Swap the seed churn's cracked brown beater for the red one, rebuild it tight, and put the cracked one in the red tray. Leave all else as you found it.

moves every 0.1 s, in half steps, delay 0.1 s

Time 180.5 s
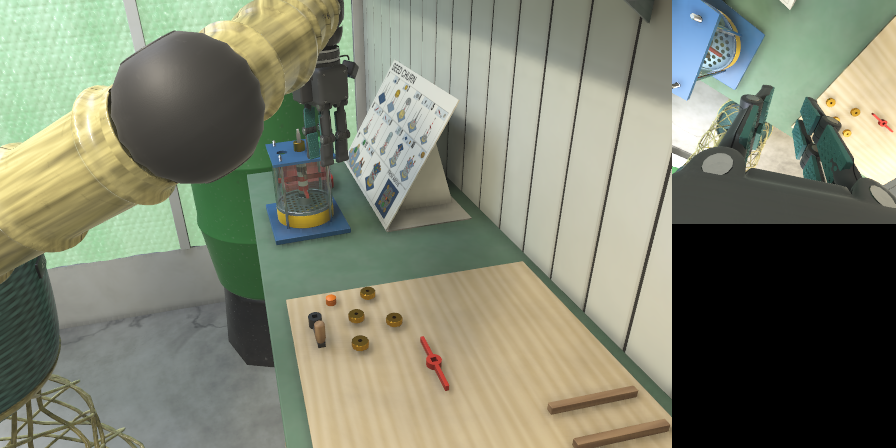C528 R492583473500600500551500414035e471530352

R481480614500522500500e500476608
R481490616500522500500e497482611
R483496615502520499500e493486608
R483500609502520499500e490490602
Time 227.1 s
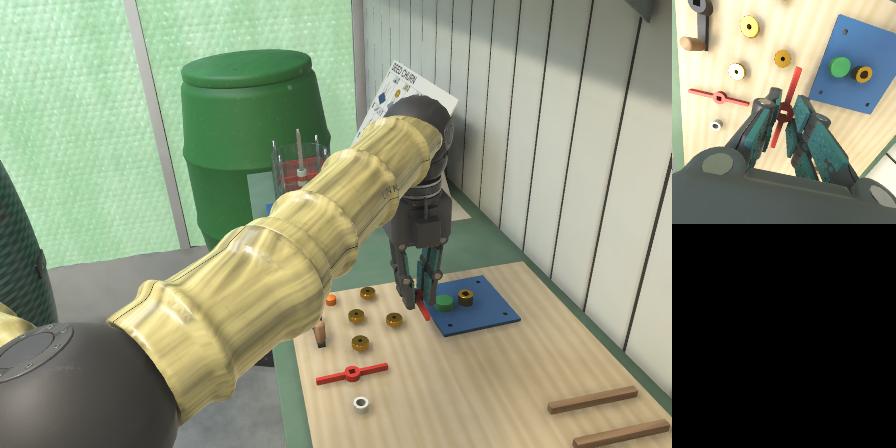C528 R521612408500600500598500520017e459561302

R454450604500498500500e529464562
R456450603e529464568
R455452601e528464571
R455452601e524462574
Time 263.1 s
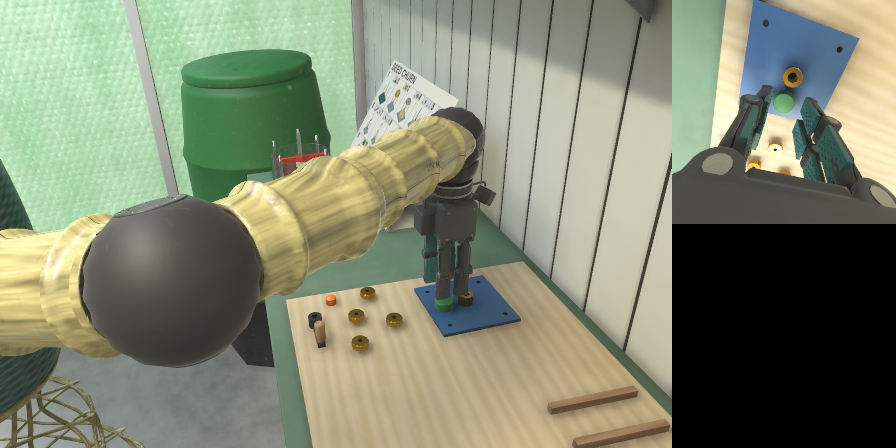C528 R537624425500600500523500403036e470552325

hold
hold
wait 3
R499498503
hold
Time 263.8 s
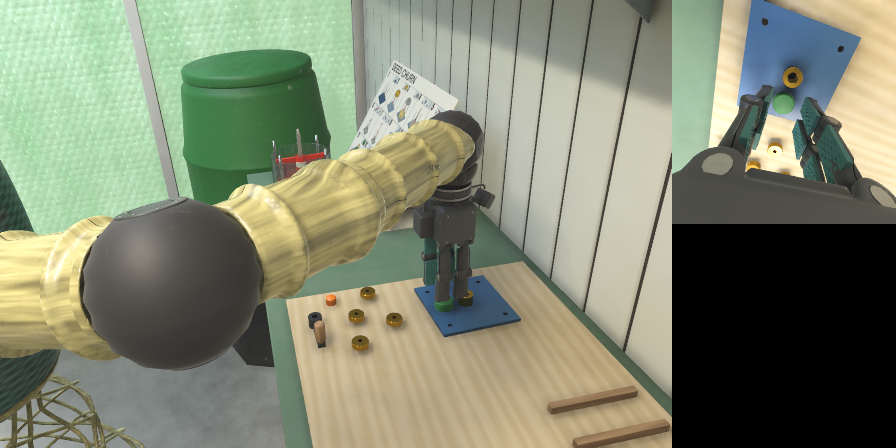C528 R537625424500600500523500403036e470552325

hold
hold
R498512501
R498526501
R501534502
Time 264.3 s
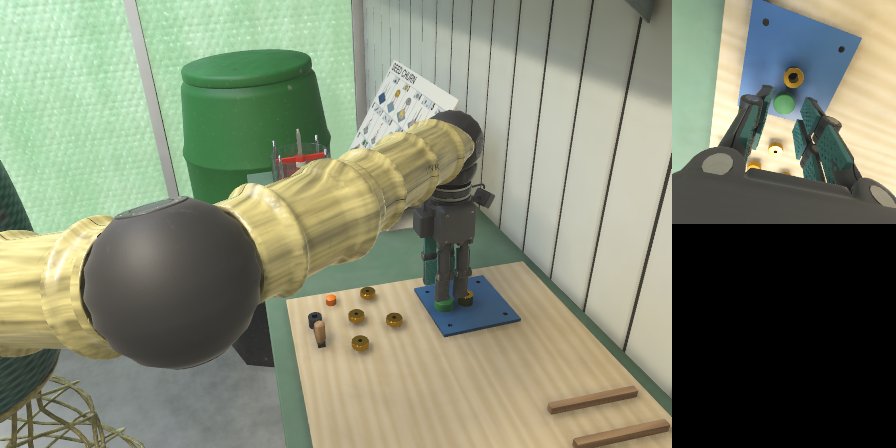C528 R536625425500600500523500403036e470552325

R501532502
R498522501
R498512501
Re502506499
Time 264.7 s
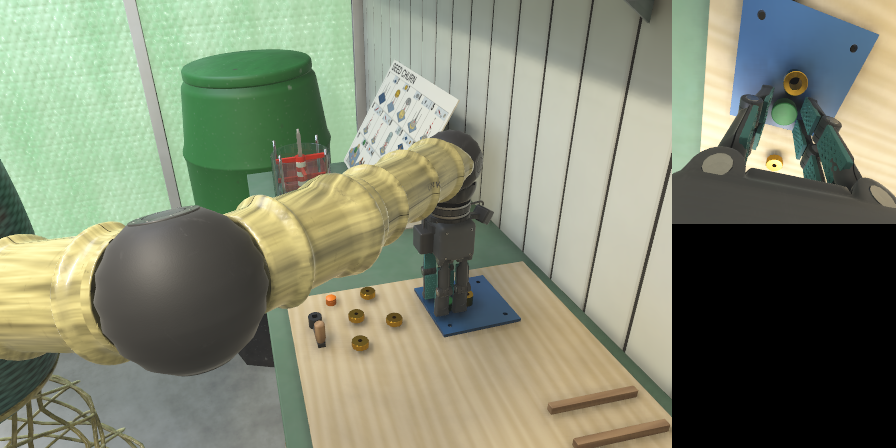C528 R536632425500600500523500403036e471554325

hold
hold
R498500501500500500464
hold
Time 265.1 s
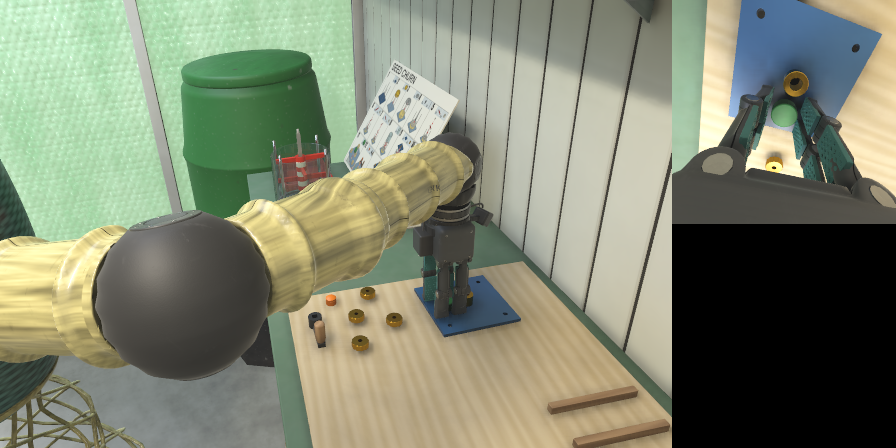C528 R537633425500600500523500403036e471555325

hold
hold
hold
hold
R500484500
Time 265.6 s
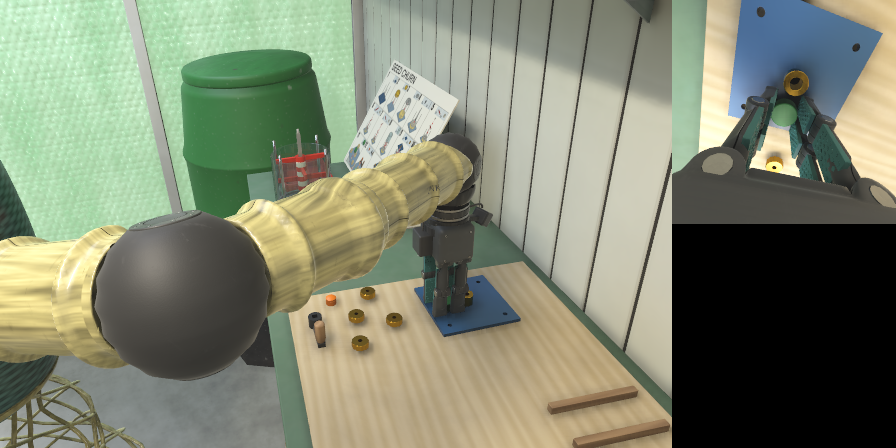C528 R536633425500600500523500403027e471555325

R501464502
R497432505e494478500
R494406506e492470501
R489390512e489458506
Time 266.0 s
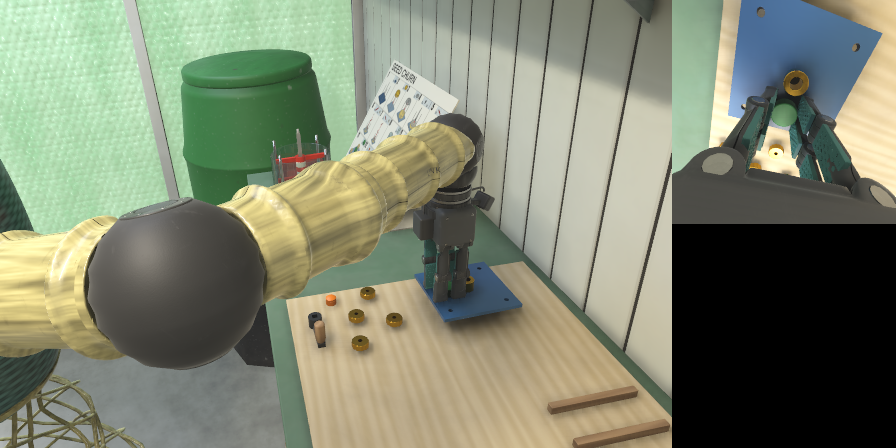C528 R536620425499600500523500403027e470551325

R484384520e489454512
R481384525e489452516
R479384526e490450520
R474386530e489450525
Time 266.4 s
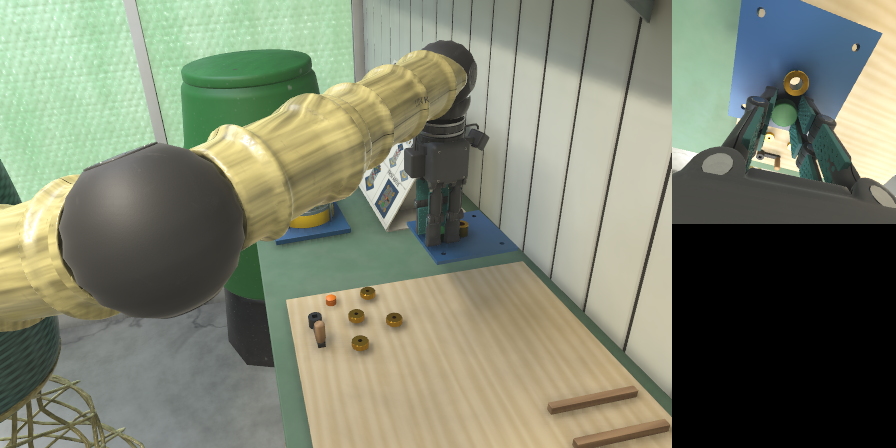C528 R533596430500600500523500403027e467541328

R468394538e490452528
R457416554e495458535
R445438569e496460539
R434468581e501468546
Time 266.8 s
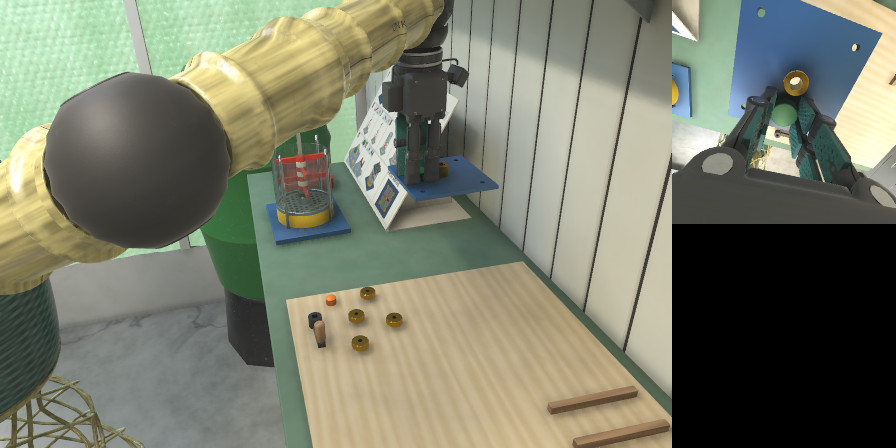C528 R525579439500600500523500403027e466533333

R428484589e504474549
R426494590e505478553
R425498590e504476558
R425498592e505478559
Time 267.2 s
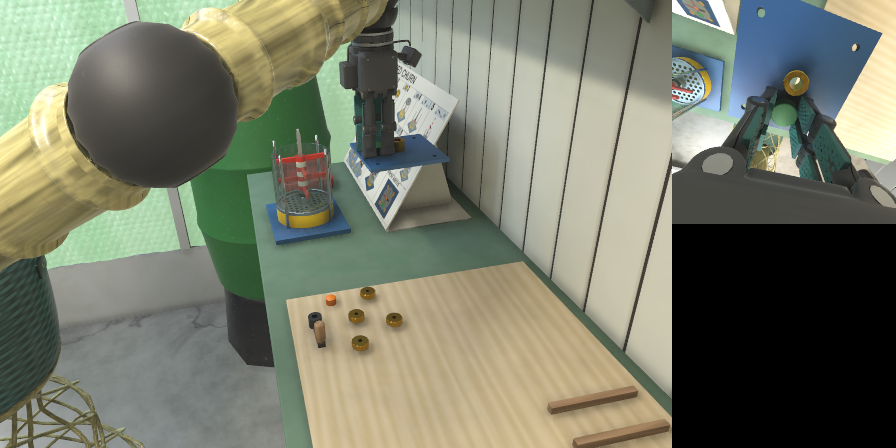C528 R508576460500600500523500403027e467526347

R425498592e504478564
R425498592e501480567
R425498590e498480570
R426498590e497480573
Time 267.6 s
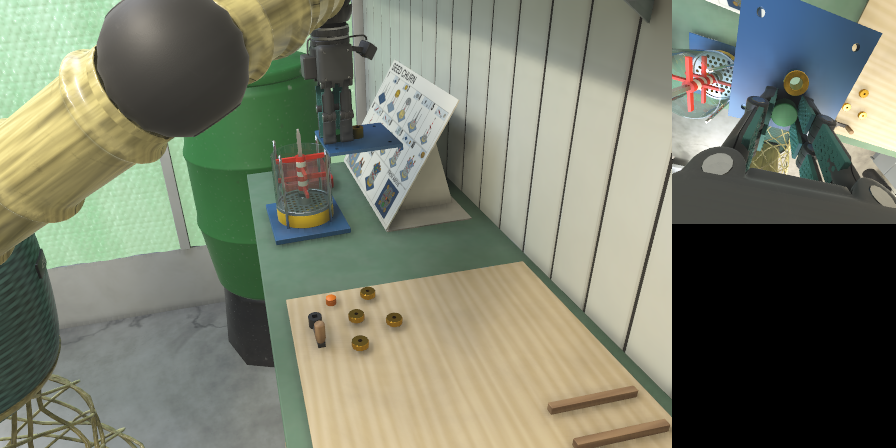C528 R494577477500600500523500403027e468522358

R426496590e496480577
R425496592e493480580
R426498590e489482582
R433498579e488484573
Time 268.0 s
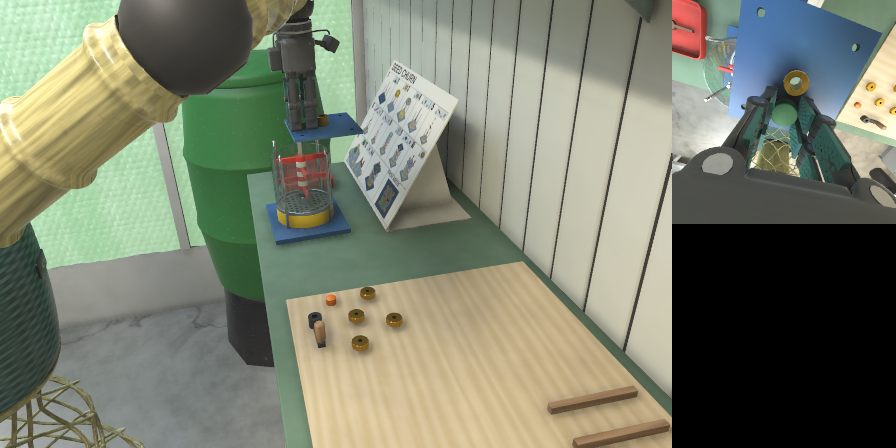C528 R479576497500600500523500403027e467518375

R444498567e489488563
R461504549
R475510532
R488510515
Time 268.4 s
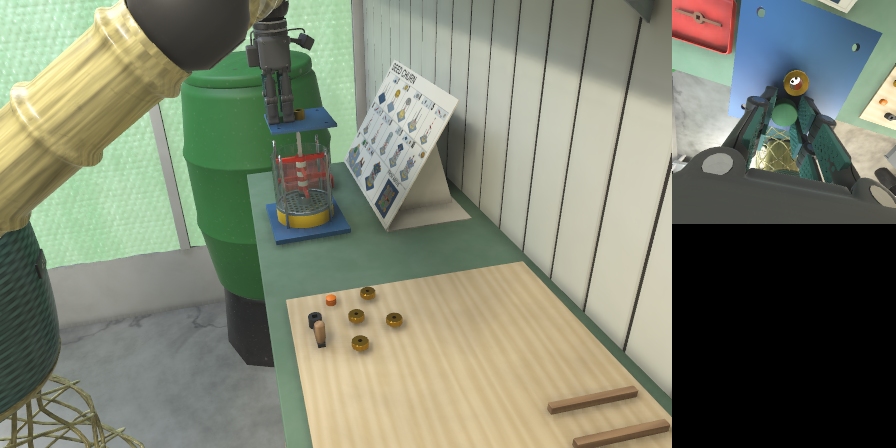C528 R468578510500600500523500403027e464515390

R495510504
hold
hold
hold
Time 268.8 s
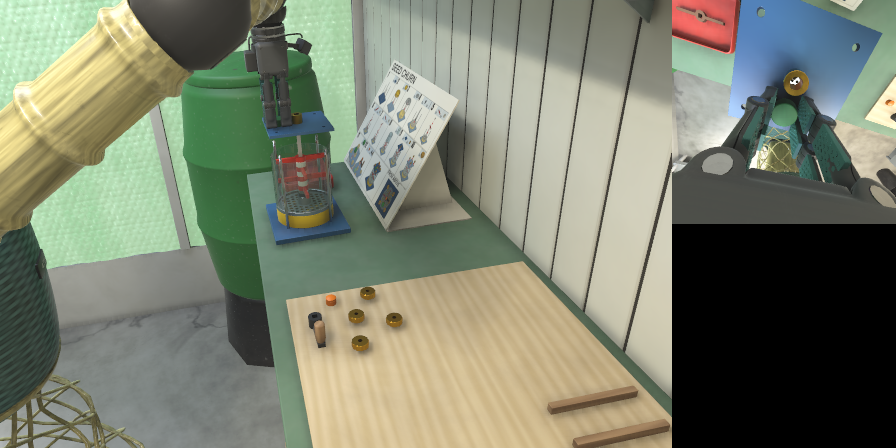C528 R467580511500600500523500403027e464516390

R500498500
R500500500
R499504498
R497506499
R498508501
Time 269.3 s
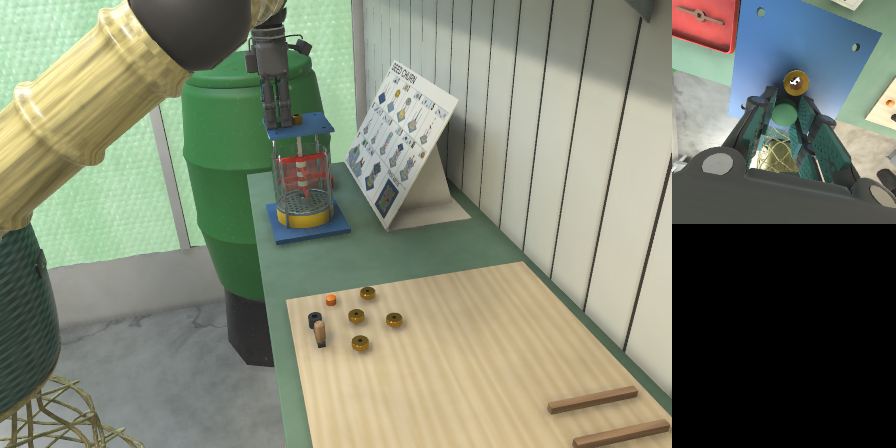C528 R467581511500600500523500403027e465516390

R500508500
R500508500e506508500
R500508500
R500510500
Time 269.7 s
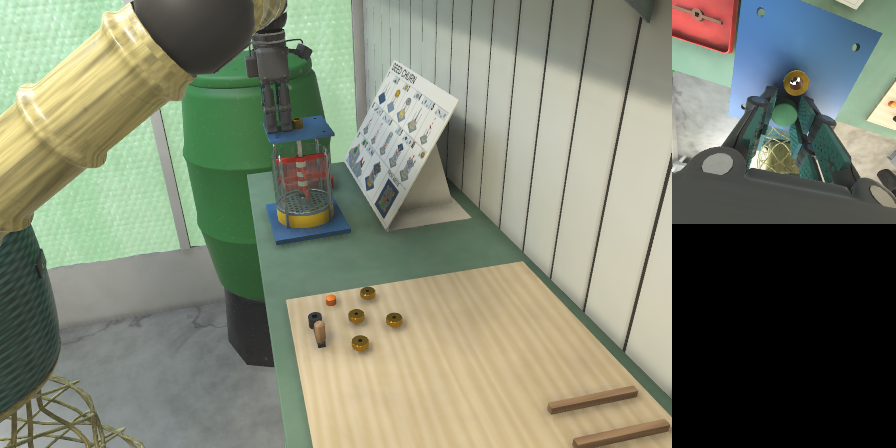C528 R467583511500600500523500403027e466517390

R498510501
R498508501
R500508500
R500508500
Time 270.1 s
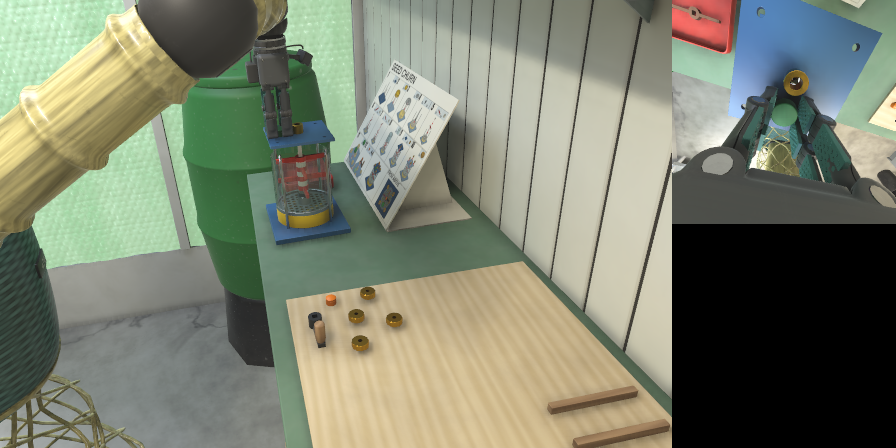C528 R467585511500600500523500403027e466518390

R500508500
R498508501
R498508501
R499508498
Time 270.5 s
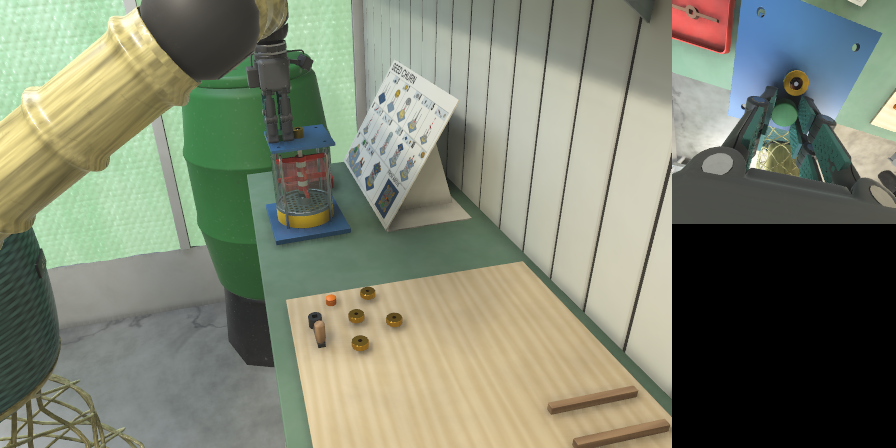C528 R467588511500600500523500403027e466518391

R499508498
R500508500e504508501
R498508501
R500508500
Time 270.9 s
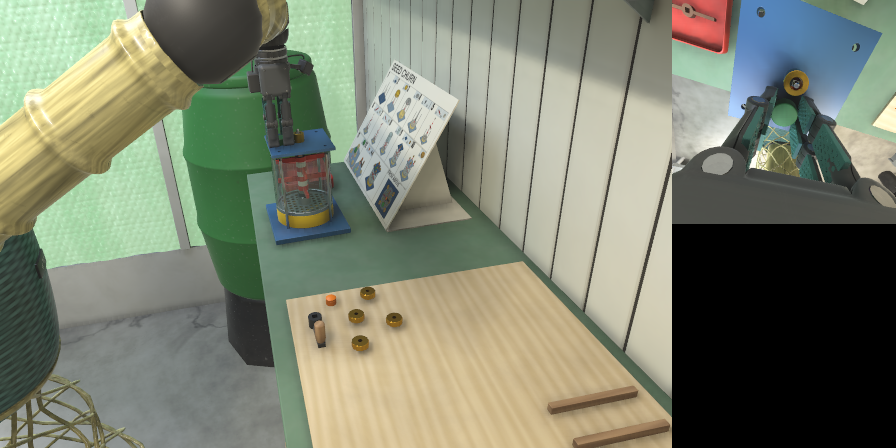C528 R467590511500600500523500403027e467519391

R500508500
R498508501
R498508501
R500506500
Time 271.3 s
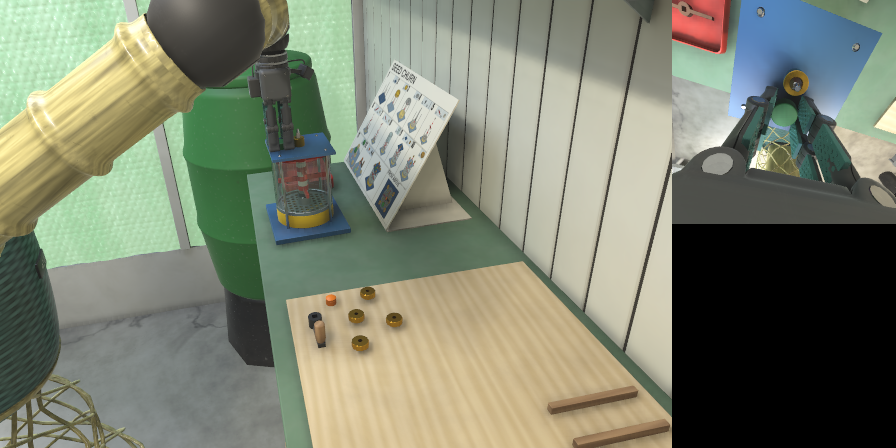C528 R467592511500600500523500403027e467520391

R500506500
R500506500
R498506501
R498504501
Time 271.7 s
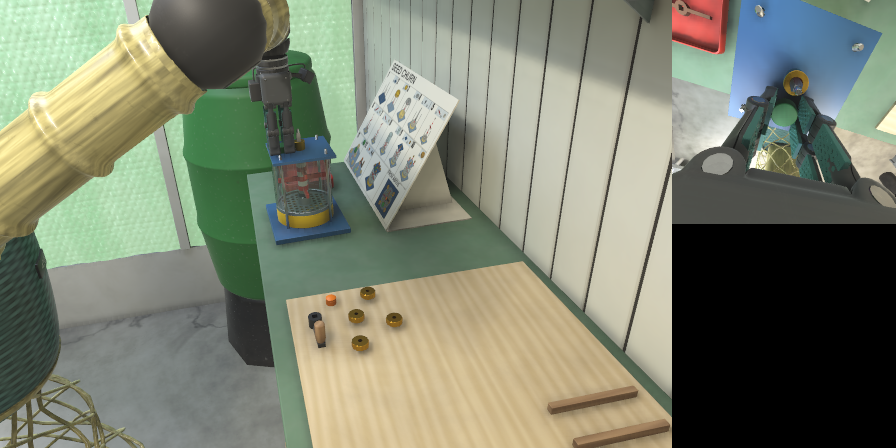C528 R467594511500600500523500403027e468521391

R500502500499500498500
hold
hold
R500498500
R500500500500500500510
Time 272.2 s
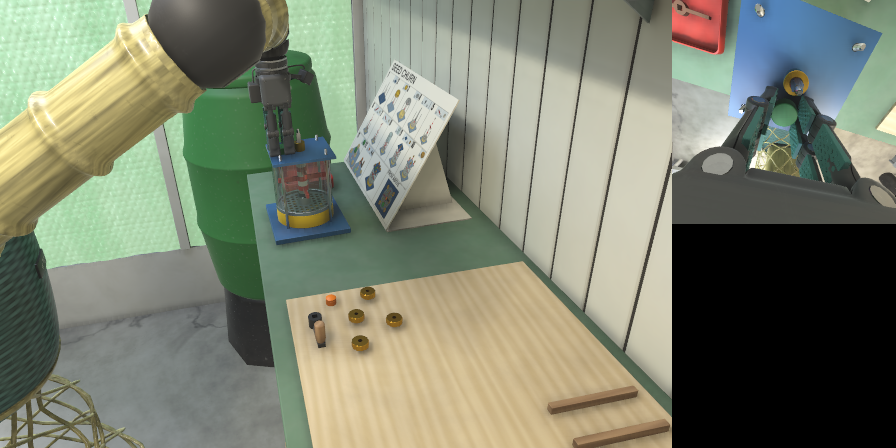C528 R467594511500600500523500403027e468520391

R500500500500500500508
hold
hold
R498496501
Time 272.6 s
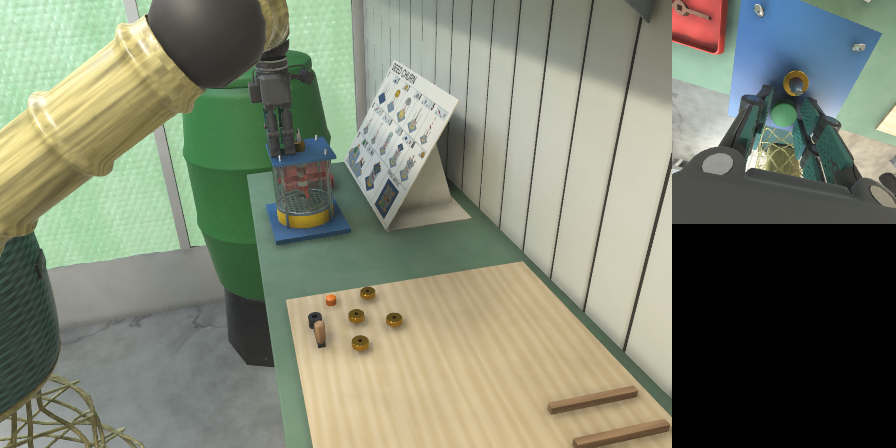C528 R467594511500600500523500403035e468520391

R498480501e499500498
R500460500e495492497
R501440497e489480493
R503430491500496500500e487476487
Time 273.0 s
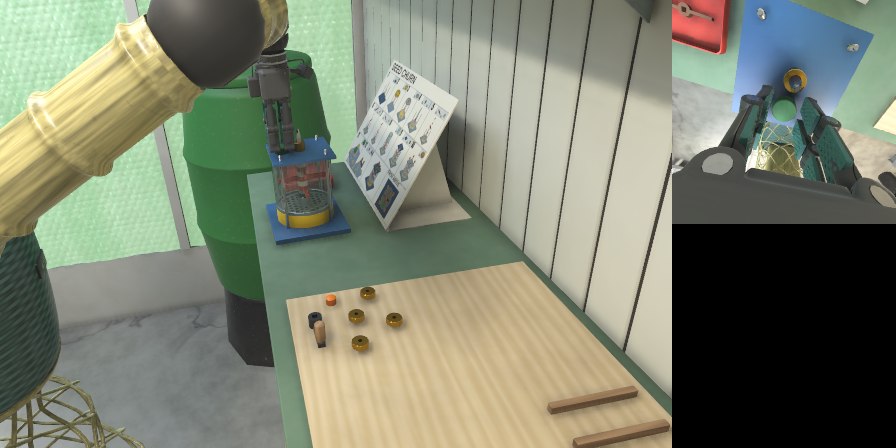C528 R467589511500600500523500403035e466518390

R515446468500482500500e497490465
R529472442500466500500e510510442
R546490417500450500500e522528419
R554498402498440501500e524538406
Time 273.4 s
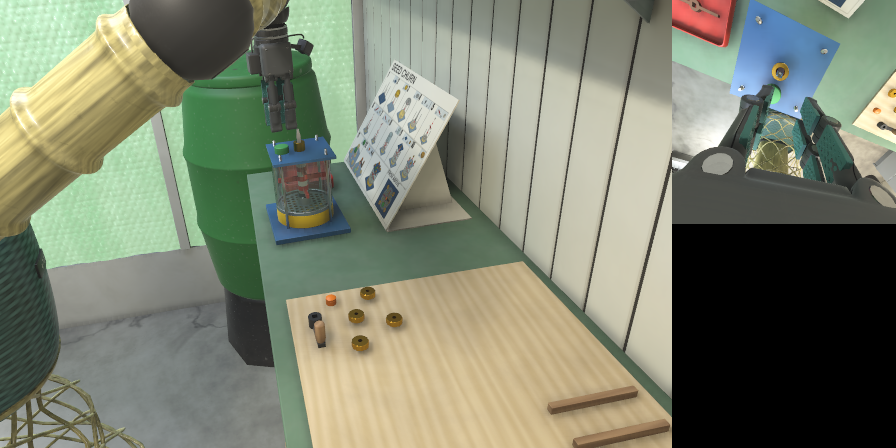C528 R471579502500600500540500408035e468520378

R555504398498436501500e520542403
R553512398500434500500e516546402
R551528401500434500500e515552406
R551544405497434499500e513558411
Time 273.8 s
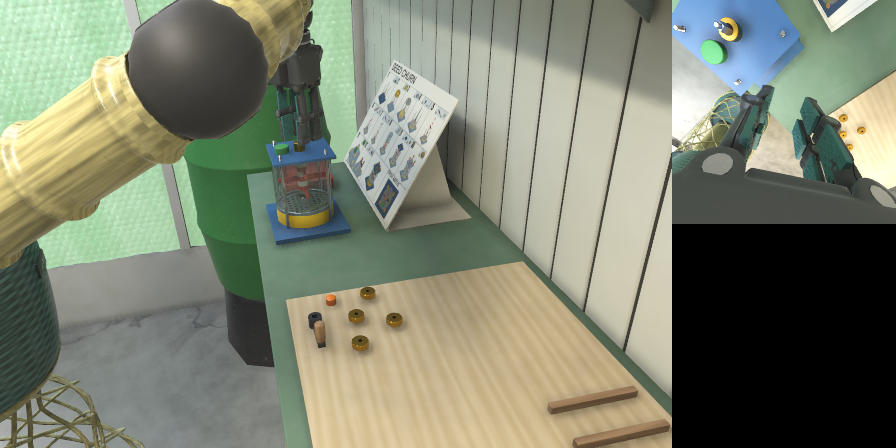C528 R482580483500600501574500433035e471527362

R547558413497436499500e512562420
R543568419498436501500e508564423
R541574421498434501500e505564427
R541576421499434498500e500562429
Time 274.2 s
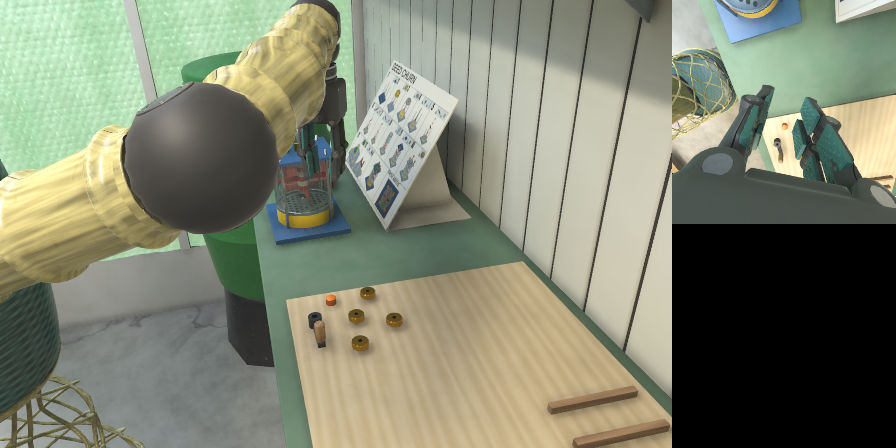C528 R492592463500600500597500475035e473540344

R542576423499436498500e496560430
R542574423500436500500e493558433
R539576426500436500500e490556438
R533576434499440498500e491554446
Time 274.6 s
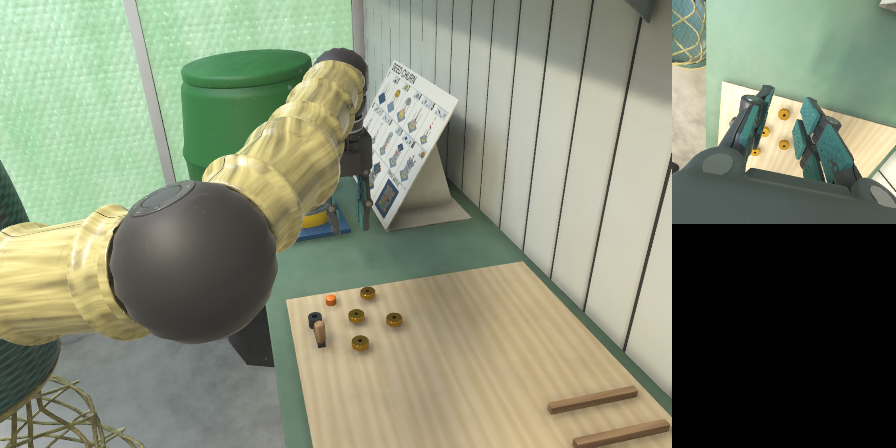C528 R501608446500600500597500524035e472553329

R521568455499450498500
R511556477499462498500
R504538494497476499500
R500520500498488501500
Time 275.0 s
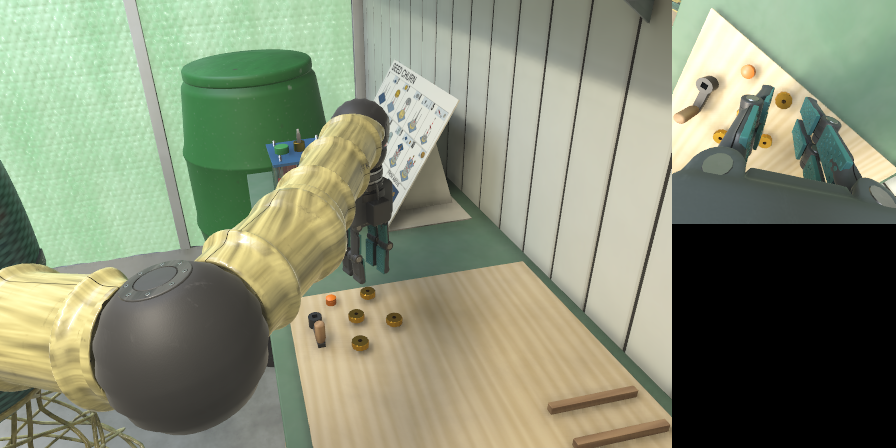C528 R506623436500600501581499558035e471563320

hold
hold
hold
R499500503
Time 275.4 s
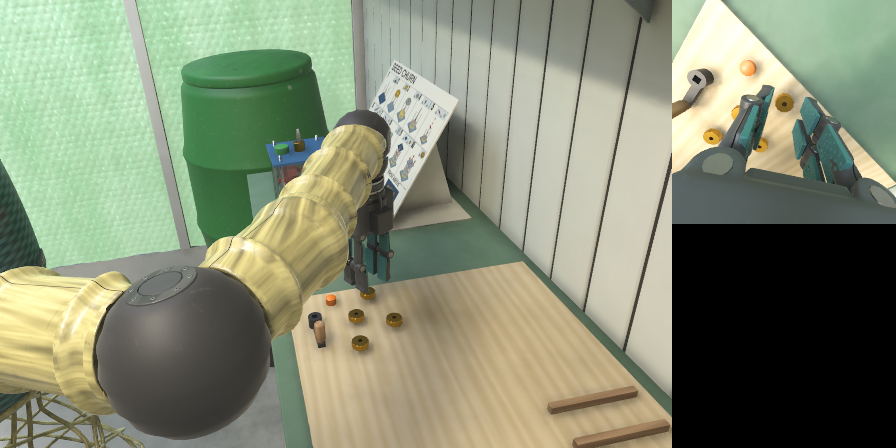C528 R506626435500600500578500562035e471563320

hold
R500500500
hold
R500500500
R500500500
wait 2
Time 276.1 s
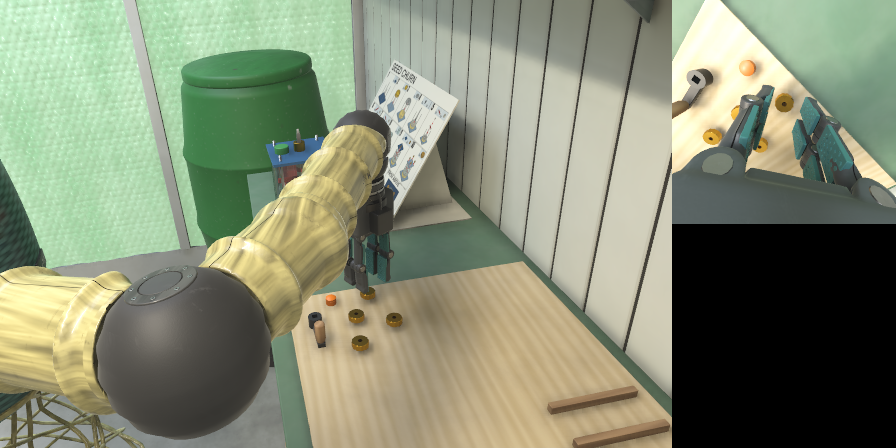C528 R506626435500600500578500562035e471563320

R500512500
R500524500e501514497
R501530502e502516499
R501528502e502514499
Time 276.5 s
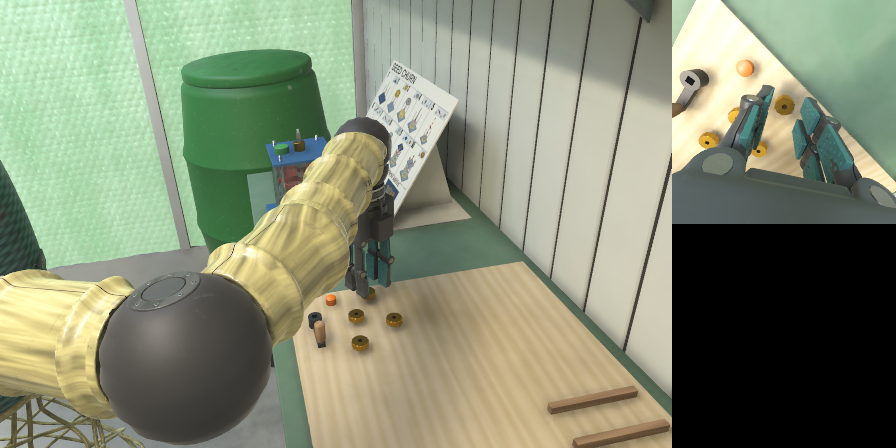C528 R506629435500600500578500562035e471565320

R498520501e502510499
R498512501
hold
hold
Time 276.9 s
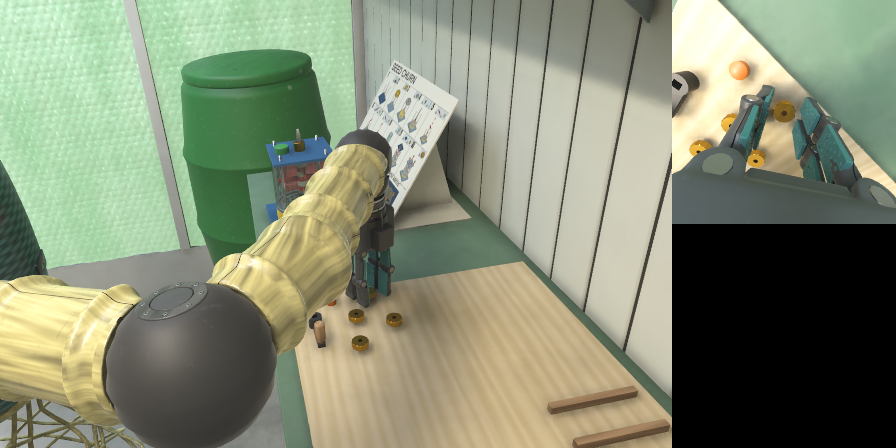C528 R506633435500600500578500562035e472567320

R498500501500500500482
hold
hold
hold
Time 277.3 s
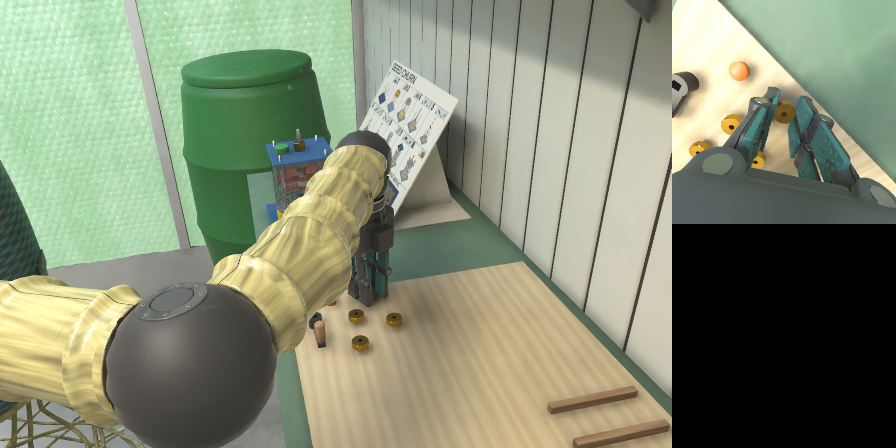C528 R506633435500600500578500562023e472567320

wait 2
R501480502500490500490
R499458503500478500500
R496430512500462500500e500480506
R494410525500448500500e504474518
